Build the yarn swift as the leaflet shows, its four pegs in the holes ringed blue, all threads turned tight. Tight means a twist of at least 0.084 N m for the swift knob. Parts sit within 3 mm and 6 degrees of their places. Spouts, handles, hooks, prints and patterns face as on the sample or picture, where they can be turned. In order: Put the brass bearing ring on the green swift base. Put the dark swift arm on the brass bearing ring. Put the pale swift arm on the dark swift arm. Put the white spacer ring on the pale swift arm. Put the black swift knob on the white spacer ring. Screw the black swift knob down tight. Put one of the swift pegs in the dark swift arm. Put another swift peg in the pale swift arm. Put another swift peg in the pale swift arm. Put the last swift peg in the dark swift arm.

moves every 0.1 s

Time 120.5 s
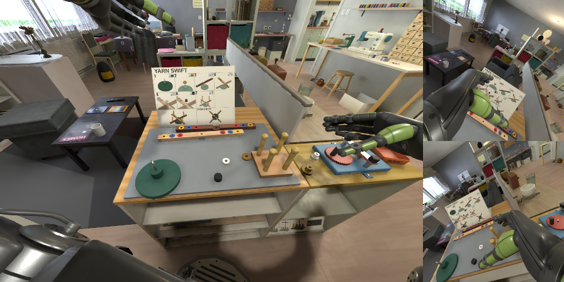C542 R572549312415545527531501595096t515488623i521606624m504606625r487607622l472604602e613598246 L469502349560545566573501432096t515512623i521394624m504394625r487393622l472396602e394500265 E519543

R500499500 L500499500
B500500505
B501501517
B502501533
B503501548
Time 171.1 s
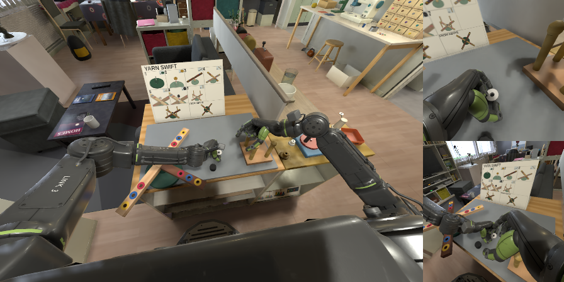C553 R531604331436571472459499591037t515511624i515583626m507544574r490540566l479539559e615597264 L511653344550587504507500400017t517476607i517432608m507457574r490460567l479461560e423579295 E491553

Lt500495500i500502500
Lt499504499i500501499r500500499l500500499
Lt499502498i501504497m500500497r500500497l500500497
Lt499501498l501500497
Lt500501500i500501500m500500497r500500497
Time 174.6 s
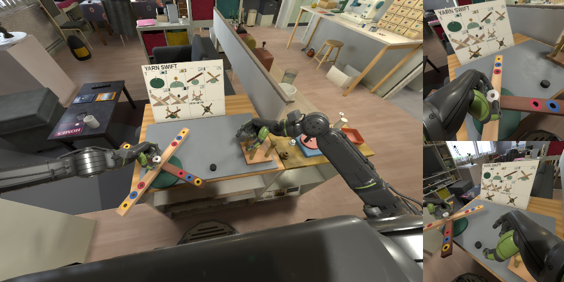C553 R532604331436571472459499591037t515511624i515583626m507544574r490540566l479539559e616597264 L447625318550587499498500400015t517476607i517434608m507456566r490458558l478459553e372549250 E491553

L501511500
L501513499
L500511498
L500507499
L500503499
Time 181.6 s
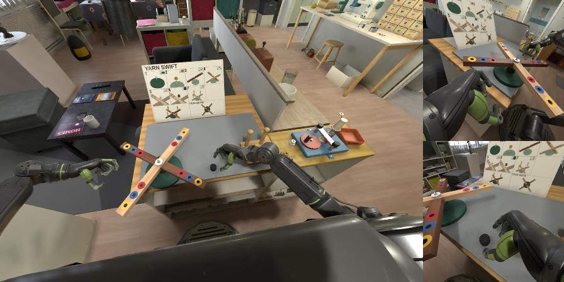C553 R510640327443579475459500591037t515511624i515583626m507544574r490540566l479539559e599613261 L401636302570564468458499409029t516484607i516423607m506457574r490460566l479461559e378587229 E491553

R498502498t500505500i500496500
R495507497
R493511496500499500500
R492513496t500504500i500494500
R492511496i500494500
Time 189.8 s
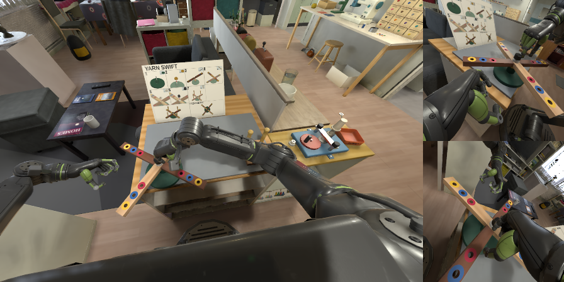C553 R459622316500600500402500519030t515514624i516575625m506543574r490540566l479539559e555599306 L401636302570564468458499409029t516484607i516423607m506457574r490460566l479461559e378587229 E491553

R489500492i500505500
R487500496i500506500
R487499501i499506500
R489499505i499505500
R492499508
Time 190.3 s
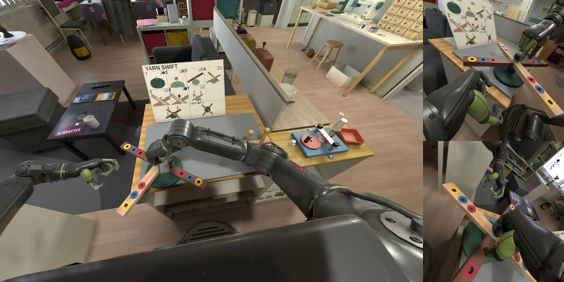C553 R453623315500600500402500518033t515514624i516580625m506543574r490540566l479539559e549599306 L402636303570564468458499409029t516484607i516423607m506457574r490460566l479461559e379587229 E491553

R495499512i498503500
R499499513i498500500
R503499512
R506499511i499497500
R510499509i500495500
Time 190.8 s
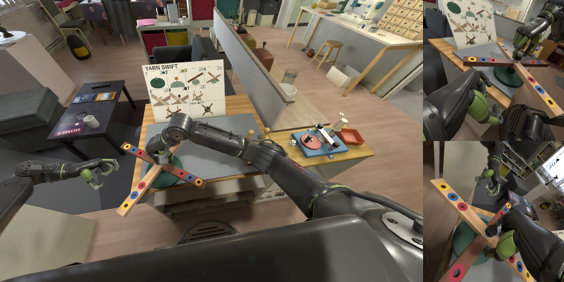C553 R452623321500600500402500518035t515514624i514585625m506543574r490540566l479539559e548597307 L402636302570564468458499409029t516484607i516423607m506457574r490460566l479461559e379587229 E491553

R513499506501500500500
R514499501i501494500
R513499497i501494500
R512499493
R511499489
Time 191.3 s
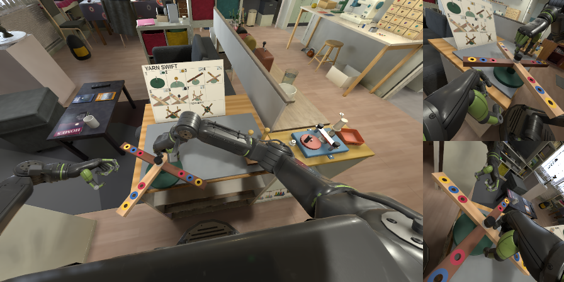C553 R458623323500600501402500519033t515514624i514580625m506543574r490540566l479539559e554598307 L402636302570564468458499409029t516484607i516423607m506457574r490460566l479461559e379587228 E491553

R507499486i502497501
R503499485
R499499485i502501501
R495499487i501503500
R492499489i500504500
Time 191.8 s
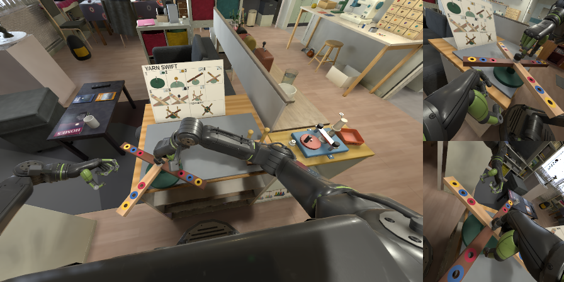C553 R459622316500600501402500518030t515514624i516575626m506543574r490540566l479539559e555599306 L401636302570564468458499409029t516484607i516423607m506457574r490460566l479461559e379587229 E491553

R490499492
R488499497i499505500
R488499501i499505499
R489499505i499505499
R491499508
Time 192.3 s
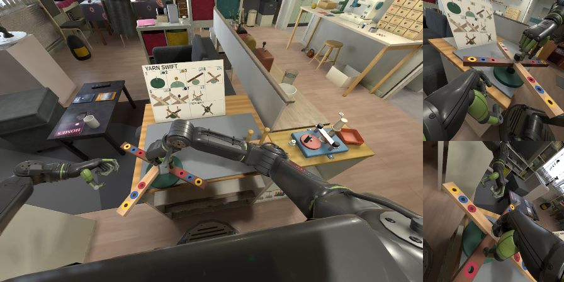C553 R453623315500600500402500518032t515514624i516579625m506543574r490540566l479539559e549599306 L402636303570564468458499409029t516484607i516423607m506457574r490460566l479461559e379587229 E491553

R495499512i498504500
R499499513
R503499513i499499500
R506499511i499497500
R510499509i500496500
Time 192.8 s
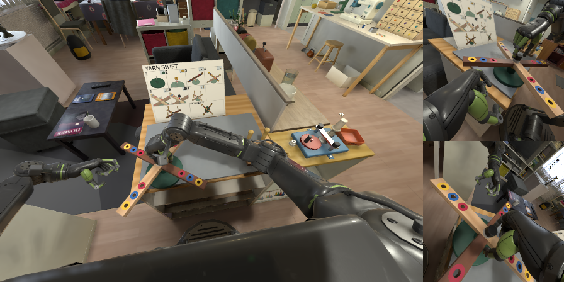C553 R452623321500600501402500518035t515514624i514585625m506543574r490540566l479539559e548597307 L402636302570564468458499409029t516484607i516423607m506457574r490460566l479461559e379587229 E491553

R512499506i500495500
R513499502i501494500
R514499498i501494500
R513499493i501494500
R511498491
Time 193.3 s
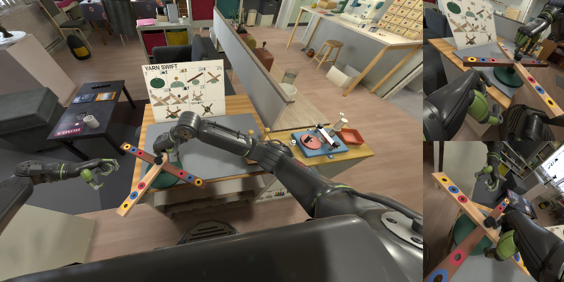C553 R459623323500600501402500519033t515514624i514580625m506543574r490540566l479539559e554598307 L402636302570564468458499409029t516484607i516423607m506457574r490460566l479461559e379587228 E491553

R506499492
R502499496
Ri501501501
Ri501502501
R501499498i501503501
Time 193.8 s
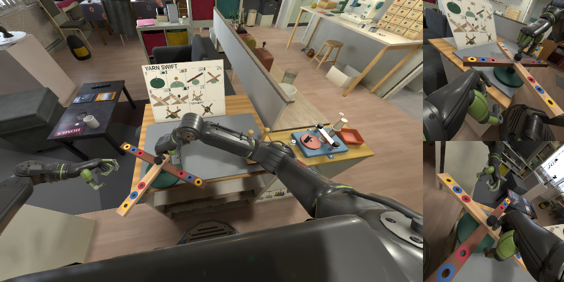C553 R460622321500600501402500519031t515514624i515576626m506543574r490540566l479539559e555598306 L401636302570564468458499409029t516484607i516423607m506457574r490460566l479461559e379587229 E491553

R502500493i501504500
R502500489i501504500
R500499486i501505500
R496499486i501506500
R492499489
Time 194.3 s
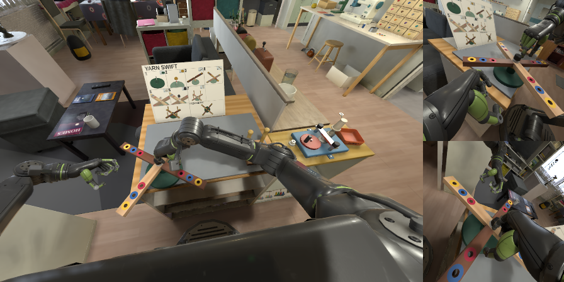C553 R460622316500600501402500518031t515514624i516577626m506543574r490540566l479539559e555600305 L401636302570564468458499409029t516484607i516423607m506457574r490460566l479461559e378587229 E491553

R490499492i500506500
R489499496i499506500
R488499499i499506500
R489499503
R491499506i498504499
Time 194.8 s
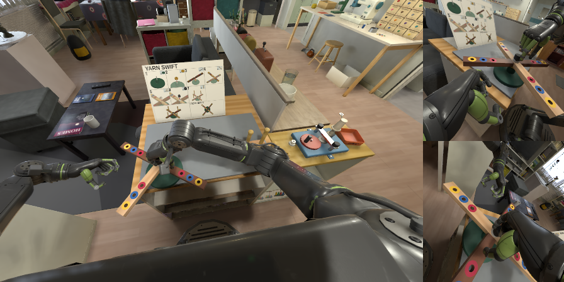C553 R454623314500600501402500518034t515514624i516582626m506543574r490540566l479539559e549599305 L402636303570564468458499409029t516484607i516423607m506457574r490460566l479461559e379587229 E491553

R493499509i498502499
R496499511i498499500
R500499512i499498500
R503499512i499497500
R507499510i500496500
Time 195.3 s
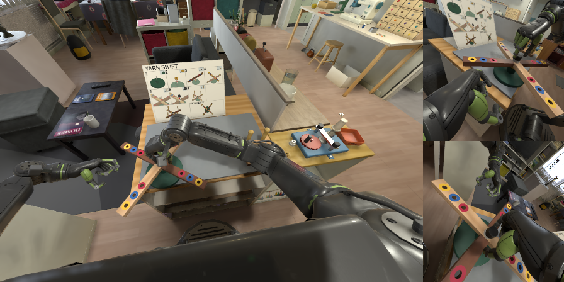C553 R451623320500600501402500518035t515514624i514584625m506543574r490540566l479539559e547597307 L402636302570564468458499409029t516484607i516423607m506457574r490460566l479461559e379587229 E491553

R510499508i500495500
R512499505i501494500
R513499501i501494500
R514499497i501495500
R513499493e511500501
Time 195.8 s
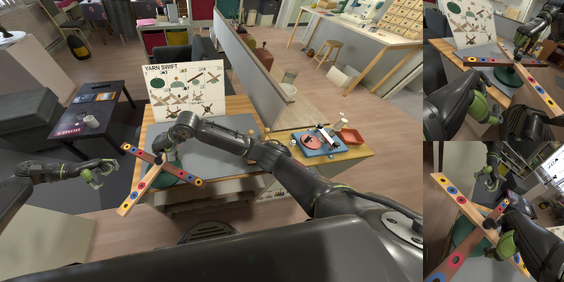C553 R457623323500600501402500519033t515514624i514580625m506543574r490540566l479539559e553598307 L402636302570564468458499409029t516484607i516423607m506457574r490460566l479461559e379587228 E491553

R510499490i501496500
R507499488
R504499487i502500500
R501499486
R497499487i501503501
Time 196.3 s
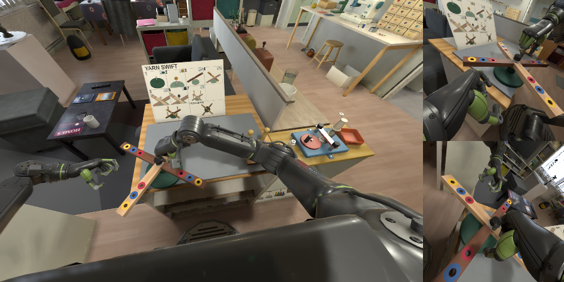C553 R460622318500600501402500519030t515514624i516576625m506543574r490540566l479539559e556599306 L401636302570564468458499409029t516484607i516423607m506457574r490460566l479461559e378587228 E491553

R494499489i500504501
R491499492
R489499495i499504500
R488499499i499504500
R489499503i499505500
